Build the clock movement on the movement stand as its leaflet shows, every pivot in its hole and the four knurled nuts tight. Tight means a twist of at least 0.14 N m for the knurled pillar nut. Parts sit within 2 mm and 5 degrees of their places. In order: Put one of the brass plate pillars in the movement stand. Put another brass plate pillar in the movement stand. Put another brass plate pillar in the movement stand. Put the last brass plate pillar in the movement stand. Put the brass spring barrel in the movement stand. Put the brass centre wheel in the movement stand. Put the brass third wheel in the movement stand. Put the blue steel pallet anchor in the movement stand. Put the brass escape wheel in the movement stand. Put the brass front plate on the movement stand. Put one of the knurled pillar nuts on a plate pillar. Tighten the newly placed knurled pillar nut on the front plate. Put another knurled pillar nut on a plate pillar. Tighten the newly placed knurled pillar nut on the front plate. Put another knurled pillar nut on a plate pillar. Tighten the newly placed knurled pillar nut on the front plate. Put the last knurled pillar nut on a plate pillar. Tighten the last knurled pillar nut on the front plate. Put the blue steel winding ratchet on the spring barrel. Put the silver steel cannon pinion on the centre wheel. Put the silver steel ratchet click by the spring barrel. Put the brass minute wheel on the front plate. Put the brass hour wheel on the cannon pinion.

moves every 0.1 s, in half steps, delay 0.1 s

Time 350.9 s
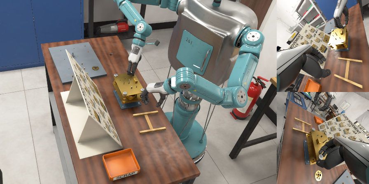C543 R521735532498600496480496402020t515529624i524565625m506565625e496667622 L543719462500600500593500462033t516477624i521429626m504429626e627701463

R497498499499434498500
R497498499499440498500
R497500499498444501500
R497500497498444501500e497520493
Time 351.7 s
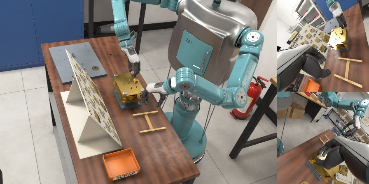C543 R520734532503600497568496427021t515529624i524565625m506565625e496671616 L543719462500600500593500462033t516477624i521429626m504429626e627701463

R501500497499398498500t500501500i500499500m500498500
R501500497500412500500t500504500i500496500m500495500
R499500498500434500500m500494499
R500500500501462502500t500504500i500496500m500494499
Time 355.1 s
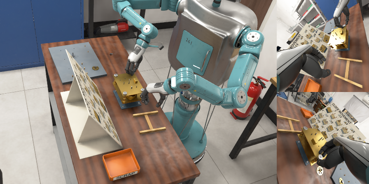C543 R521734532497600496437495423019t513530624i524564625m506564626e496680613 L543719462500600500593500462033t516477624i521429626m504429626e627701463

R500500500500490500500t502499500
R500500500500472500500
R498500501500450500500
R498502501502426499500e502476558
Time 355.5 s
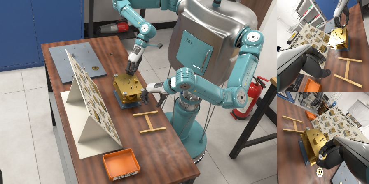C543 R521734532497600496453495412020t515529624i524564625m506565626e496678618 L543719462500600500593500462033t516477624i521429626m504429626e627701463

R498500501502416499500
R498500501499418498500e502462532
R498500501497424499500
R496500500497430499500
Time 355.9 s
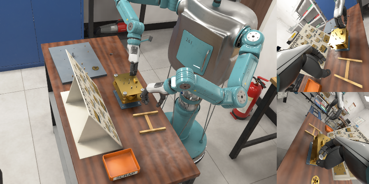C543 R521735532501600496516495401020t515529624i524564625m506564625e497671625 L543719462500600500593500463033t516477624i521429626m504429626e627701463

R497500497500432500500
R497498497500434500500t500503500i500497500m500497500
R499498498500440500500t500505500i500495500m500495500
R502500499499450498500m500495500
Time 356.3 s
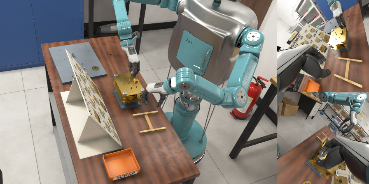C543 R520734532502600496554495416016t515531624i524562626m506562625e496671621 L543719462500600500593500463033t516477624i521429626m504429626e627701463

R503500501499470498500t500504500i499500500m500495500
R503500501500488500500t500501500i499499500m500499500
Rt501507498i499495499m500497498
Rt501514495i499492497m500494496
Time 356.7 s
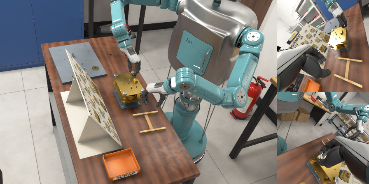C543 R521734531503600496565495424012t515533624i524561626m506560625e496673619 L543719462500600500593500462033t516477624i521429626m504429626e627701463

R500500500t502515494i499492497m500493496
Rt502520493i498490497m499491496
R501498502500502500500t503520493i498490497m499490496
R501500502500514500500t503521492i498489496
R501500502500530500500
R501500502500546500500t504523491i498487496m499489495
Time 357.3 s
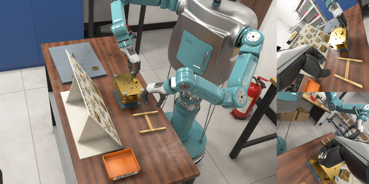C543 R521734531503600496559495420009t514535624i524560625m506559625e496672621 L543719462500600500593500462033t516477624i521429626m504429626e627701463

R501500502500560500500t505524490i498487495m499488494
R503500501500566500500t506524490
R504500500500568500500t507524490i497485495m500489495
R504500500500568500500i497486495
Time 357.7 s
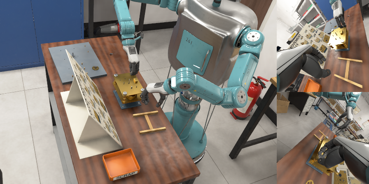C543 R521734532501600496521496402007t512536623i524559625m505558625e496670625 L543719462500600500593500462033t516477624i521429626m504429626e627701463

R502500499500568500500
R500500500500568500500t508524490i497488495m500487494
R500500500498568501500
R499500498498568501500t508521492i497490496m500488494e497514450
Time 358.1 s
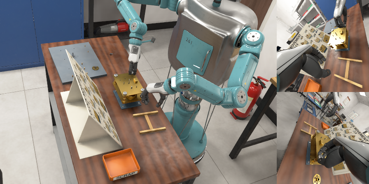C543 R522734532498600495466495406007t512536623i525557625m505559625e496675621 L543719462500600500593500463033t516477624i521429626m504429626e627701463

R499500498500568500500t509523491i497489496m501487494
R497498499500556500500t511524490m500485493
R498498501500540500500
R498500501500522500500i496489495m499485492
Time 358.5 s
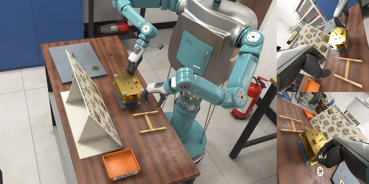C543 R522734532497600496435495424007t511536623i525556625m505559626e496678611 L543719462500600500593500462033t516477624i521429626m504429626e627701463

hold
Rt512524489
hold
Rt510519493i498491497m500489495
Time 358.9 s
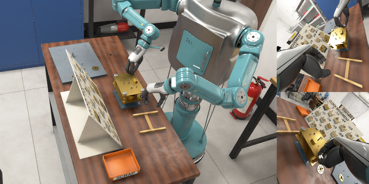C543 R522734531497600496430495429007t511536623i524557625m505559625e496678609 L543719462500600500593500462033t516477624i521429626m504429626e627701463

Rt503507498i499497499m500496498
Rt500499500i500501500m500501500
Rt500499500m500501500
Rt501498500i499502500m500501500
Rt501498500i499502500m500502500
Rt501495500i500505500m500505500
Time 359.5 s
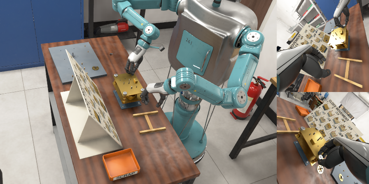C543 R521734532496600496430495429013t510533623i524560625m505561626e496678610 L543719462500600500593500462033t516477624i521429626m504429626e627701463

Rt503494501i500507500m501505500
Rt503495501
Rt503497501i499503500
hold
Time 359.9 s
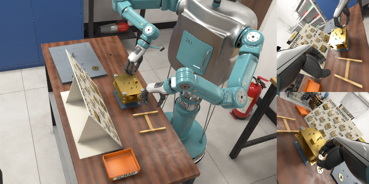C543 R521734532497600496430495429024t513528624i524567625m506566626e496678610 L543719462500600500593500462033t516477624i521429626m504429626e627701463

hold
R500500500500482500500t501500500
R500500500500462500500
R498500501500438500500
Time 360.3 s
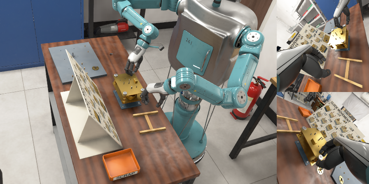C543 R521734531497600496440495420025t515527624i523567625m506567626e496677614 L543719462500600500593500462033t516477624i521429626m504429626e627701463

R499500503502420499500e502474564
R499500503502414499500
R498500501499414498500
R497500499497422499500e502460514
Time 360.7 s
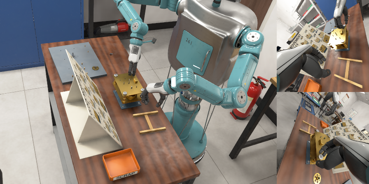C543 R521734532499600496496496400025t515527624i523567625m506566626e496672624 L543719462500600500593500462033t516477624i521429626m504429626e627701463

R497498499497432499500
R497498499500438500500t500504500i500497500m501496500
R497500499500444500500t500505500i500491500m500494500
R499500498499456498500t500505500i500494500
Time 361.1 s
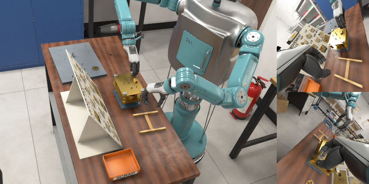C543 R521734532501600496540496409019t515530624i524564626m506563626e496667623 L543719462500600500593500463033t516477624i521429626m504429626e627701463

R502500499499474498500t500505500i500494500m500494500
Rt500505500i500500499
Rt500502500m500499500
Rt501507498i500496499m500496498
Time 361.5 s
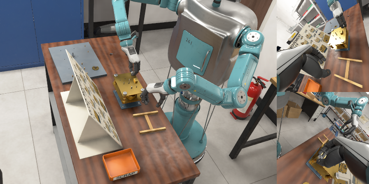C543 R521734531503600495550495414013t515533625i524561625m506560626e496669621 L543719462500600500593500462033t516477624i521429626m504429626e627701463

Rt501514495i499491498m500492496
R500500500t502521492i498488497m499488494
R500500500500502500500t502523491i498488496m499488494
R500500500500514500500t502520492i498490496m499489495
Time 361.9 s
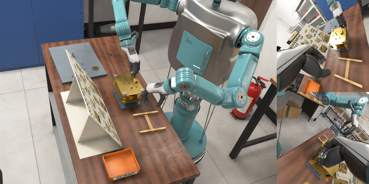C543 R521734532503600496549495413008t515535624i524558625m506558625e496669621 L543719462500600500593500462033t516477624i521429626m504429626e627701463

R500500500501528502500t502517494i498492497m500492496
R501500502501544502500t502518493i498491497m500491496
R501500502500556500500t502517494m500492496
R503500501499560498500
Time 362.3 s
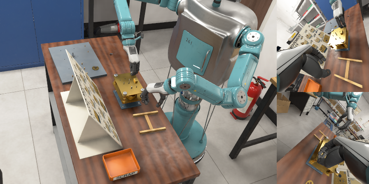C543 R521734532501600496523496403008t513535624i524558625m506559625e496666624 L543719462500600500593500462033t516477624i521429626m504429626e627701463

R502500499500562500500t505517494m499490495
R500500500500564500500t507517494m499489495
R499500498498564501500t509520492i497492496m499487493
R497498499498564501500t511522491i497491496m500485493e497514467
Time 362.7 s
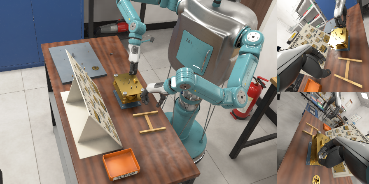C543 R522734532499600495478495402007t508536623i524556624m506561626e496671622 L543719462500600500593500463033t516477624i521429626m504429626e627701463

R497498499500560500500t513523490i497491496m500484492
R502498499499548498500t513519493m500490496
R504498498500534500500t513521492i497487495m499490496
R504498498500518500500t514523491i497486495m498489495
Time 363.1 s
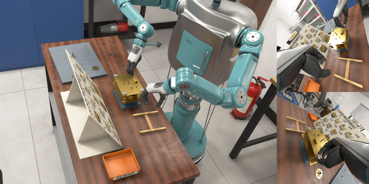C543 R521734532496600496445494417006t508537623i525558625m507556625e496673615 L543719462500600500593500462033t516477624i521429626m504429626e627701463

Rt515523490
Rt516523490i496486494m499490495
hold
Rt512516494i496489495m500496498
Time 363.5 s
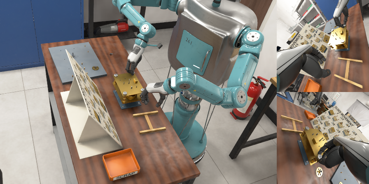C543 R521734532497600496443494418003t509538622i525560625m505552623e496673614 L543719462500600500593500462033t516477624i521429626m504429626e627701463

R506498498t503504499i499496499m500501500
Rt498499500i501499500m500505502
Rt499498500i501500500m500506502
Rt500498500m500506502
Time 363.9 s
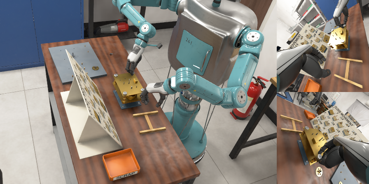C543 R521734532496600496443494418005t508536623i525561626m505551622e496673614 L543719462500600500593500462033t516477624i521429626m504429626e627701463

Rt500497500i500501499m500506502
Rt502493500i500505499m500511502
Rt505491501i499506499m501514502
Rt505494501i499504500m501514502
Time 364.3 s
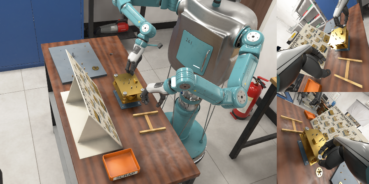C543 R521734532497600495443494418019t510530623i525566625m505563624e496673614 L543719462500600500593500463033t516477624i521429626m504429626e627701463

Rt504497501m501505501
hold
Rt502500501m500497500
Ri499500500
Rm500499500
hold
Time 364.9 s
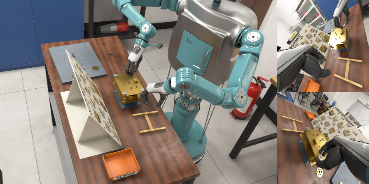C543 R521734532497600496444495418025t515527625i524567625m506567625e496673614 L543719462500600500593500462033t516477624i521429626m504429626e627701463

R498498501 L501500497500498500500t500501500i500499500m500499500
R492488506500498500500 L507500484500490500500
R483474516502492499500 L513498469500478500500
R465456531502478499500 L524498447500462500500
R449442545504466498500 L531496429500448500500
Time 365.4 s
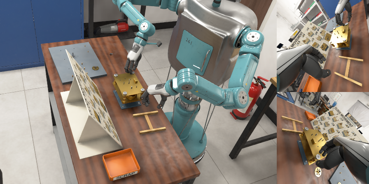C543 R517729535497600497450496414025t515527625i523567625m506567625e496669622 L546719456500600501597500478035t515478624i521428626m504428626e631701462

R441434550504462498500 L536496420500442500500
R437432552504460498500 L538496418500440500500
R438432554504460498500 L537496416500440500500
R438432554502460499500 L535496417497440499500
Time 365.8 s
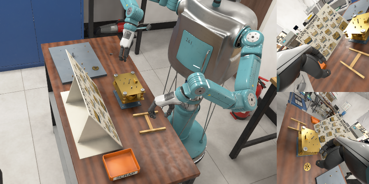C543 R504715546499600499476498403025t515527625i523567625m506567625e501664643 L554718439500600501598500521035t515478624i521428626m504428626e639701459

R439434551504460498500 L536496418497440499500
R444442547504462498500 L538496418500440500500
R459466536502470499500 L537498416500440500500
R475488523502482499500 L535496417498442501500
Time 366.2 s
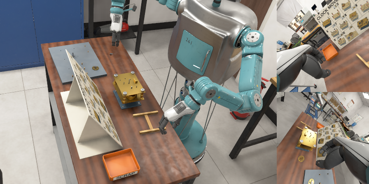C543 R494703555500600499500499400025t515527625i523567625m506567625e505664650 L561717423500600501582499557035t515478624i521428626m504428626e642699458

R489500511 L536496418497442499500
R497502503 L534496424499446498500
R500502500501500502500 L526498442500458500500
L515498463498472501500
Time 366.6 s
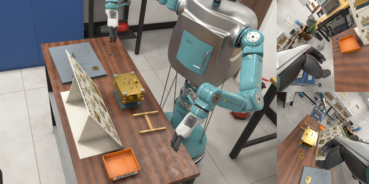C543 R491703557500600500505500400025t515527625i523567625m506567625e505664650 L568716407500600501553499585035t515478624i521428626m504428626e641697457

L507500484
L500500496499496498500
hold
hold
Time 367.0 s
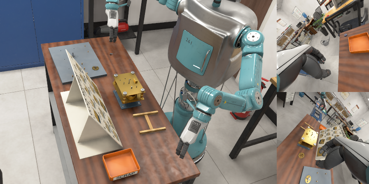C543 R491703557500600500505500400025t515527625i523567625m506567625e505664650 L569716403500600501545500589035t515478624i521428626m504428626e640696457

B500501499
B503507490
B509518476
L501502497 B515530460
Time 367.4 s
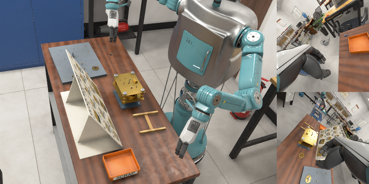C543 R492703559500600500502500400025t515527625i523567625m506567625e508664650 L564716402500600500548500588035t515478624i521428626m504428626e637696453

B520540447
B523547438
B526550433
B527551432
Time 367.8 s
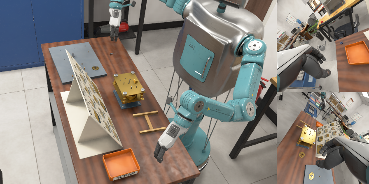C543 R495703560499600500486500401025t515527625i523567625m506567625e528664649 L543716395500600500561500579035t515478624i521428626m504428626e619696431

B525549434
B522544441
B518536451
B513526465
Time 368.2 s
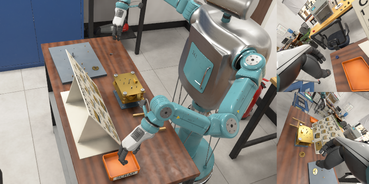C543 R499703562499600500467500405025t515527625i523567625m506567625e548664643 L514716391500600501575499566035t515478624i521428626m504428626e597696413

B507514481
hold
hold
hold
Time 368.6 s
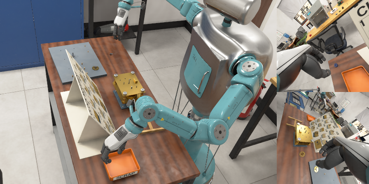C543 R500703564500600500463500407025t515527625i523567625m506567625e551664642 L507716391500600500578500562035t515478624i521428626m504428626e593696410

hold
hold
hold
hold
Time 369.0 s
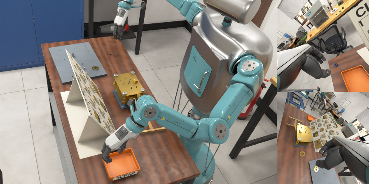C543 R500703564500600500463500407025t515527625i523567625m506567625e551664642 L507716391500600500578500562035t515478624i521428626m504428626e593696411

R500504500e499508498 L500504500
R499518498e493538499 L499520498e492528507
R497536499e490564497 L497538499e487552512
R498550501e491574499 L496550502e487566512
R498554501e493576499 L498556501e489570509
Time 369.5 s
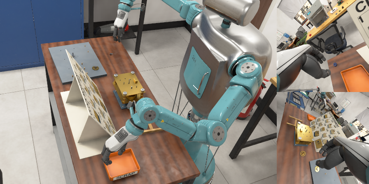C543 R500709563500600500463500407025t515527625i523567625m506567625e550675642 L506722391500600501578499562035t515478624i521428626m504428626e591706412

R500548500e493570499 L502548499e492562506
R502538499e493560499 L503538501e491554504
R502526499e492554497 L501526502e486548503
R501514502e490548497 Le484540504
